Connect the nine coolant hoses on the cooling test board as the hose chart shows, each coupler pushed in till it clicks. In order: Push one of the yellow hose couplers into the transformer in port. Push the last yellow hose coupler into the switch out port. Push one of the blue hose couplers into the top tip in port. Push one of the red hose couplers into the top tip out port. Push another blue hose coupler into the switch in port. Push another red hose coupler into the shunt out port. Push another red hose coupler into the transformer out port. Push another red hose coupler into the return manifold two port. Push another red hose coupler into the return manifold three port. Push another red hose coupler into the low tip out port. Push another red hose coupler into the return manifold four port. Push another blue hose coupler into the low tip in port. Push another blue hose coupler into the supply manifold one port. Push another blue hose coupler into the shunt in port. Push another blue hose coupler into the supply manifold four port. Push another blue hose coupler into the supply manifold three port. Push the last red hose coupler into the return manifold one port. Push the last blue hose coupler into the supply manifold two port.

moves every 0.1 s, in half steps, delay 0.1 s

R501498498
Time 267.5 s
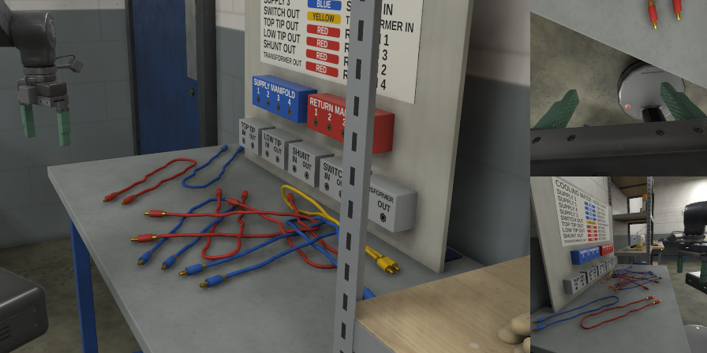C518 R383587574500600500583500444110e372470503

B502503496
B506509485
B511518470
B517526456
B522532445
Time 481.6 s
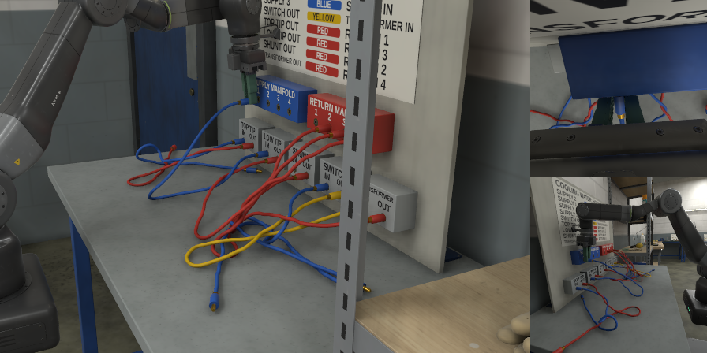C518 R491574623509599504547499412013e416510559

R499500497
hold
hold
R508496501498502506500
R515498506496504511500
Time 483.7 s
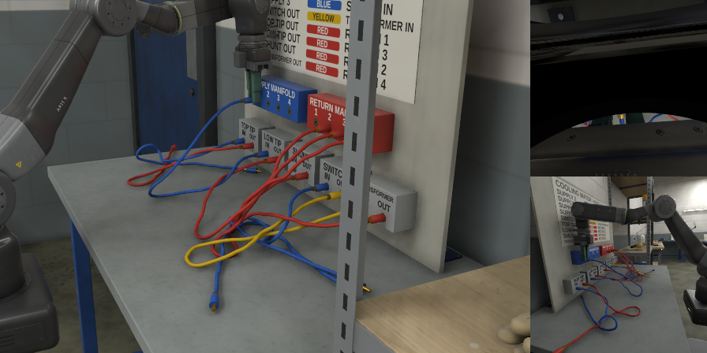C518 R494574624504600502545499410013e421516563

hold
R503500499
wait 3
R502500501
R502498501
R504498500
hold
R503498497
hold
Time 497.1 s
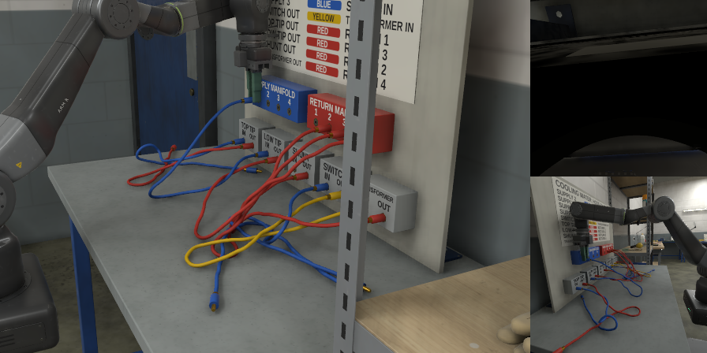C518 R494574624503600499546498411013e422518564

hold
R503498497
R504496495
hold
R507494494
R507492492
R506492490
R506490490
R510490487
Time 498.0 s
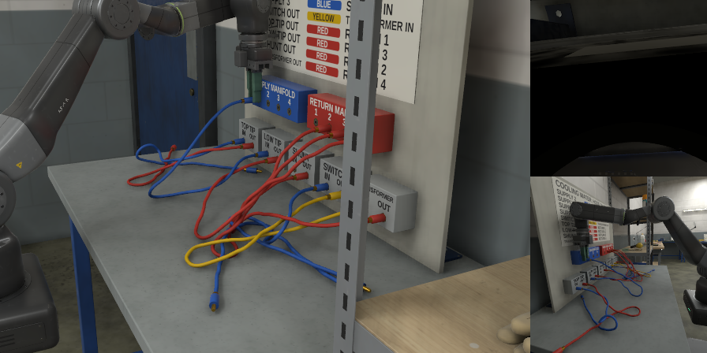C518 R494574624503600500546498411013e422518564

R510490487501502498500
R508490490503502499500
R505492493504502500500
R503494497506504500500
R502496501506502500500
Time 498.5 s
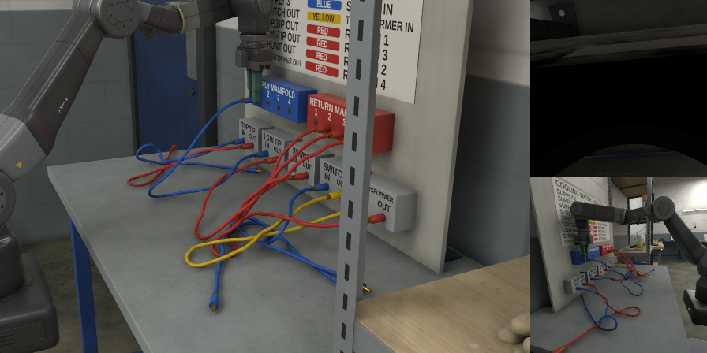C518 R494574624501600503546502411013e422517563

R503498503506502502500
R501498503
R501498503
R501500503
hold
R502498501
R502500501
R502500501
R503500499
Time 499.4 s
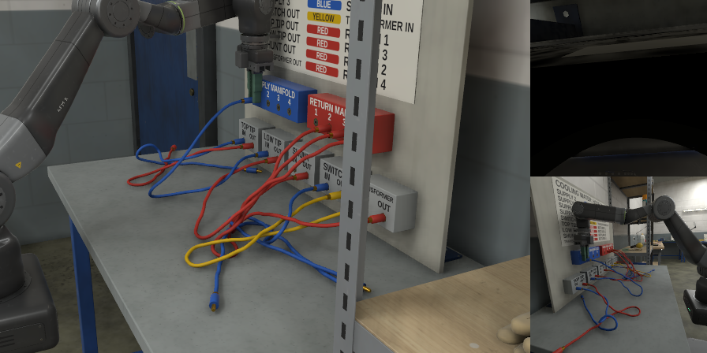C518 R494574624500600506545505411013e422517562

R503502497
R504502495
R504504495498502499500
R505504493
R506506491
hold
R507504492
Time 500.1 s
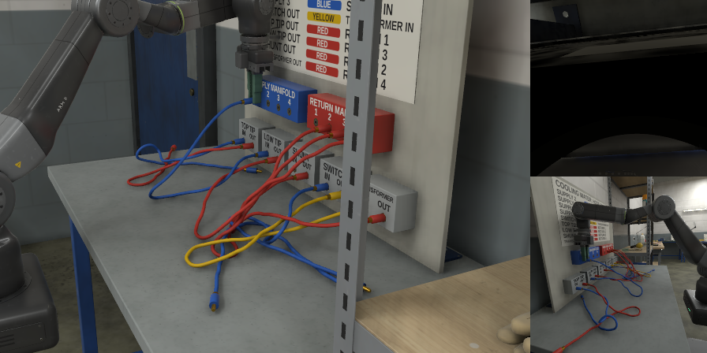C518 R494574624500600506545505411014e422516562

hold
hold
R489500485
R478502474
R480500481
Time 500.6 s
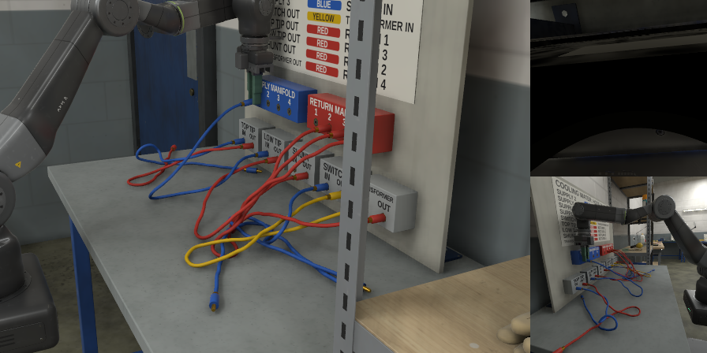C518 R493575623500600505545505411014e421515561

hold
hold
hold
hold
hold
R499496497
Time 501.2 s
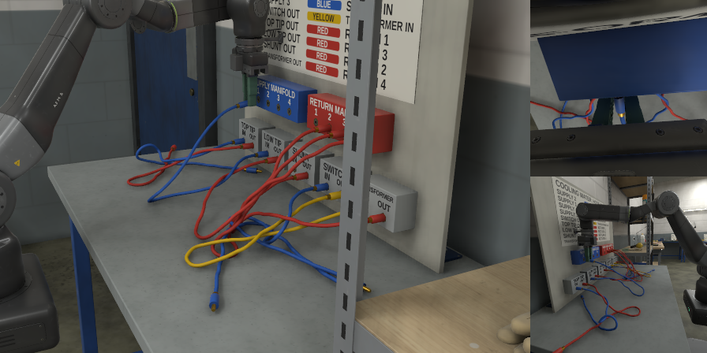C518 R491575621501600505545504411014e419512559

R498496499
hold
hold
hold
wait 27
R480502486498500499500
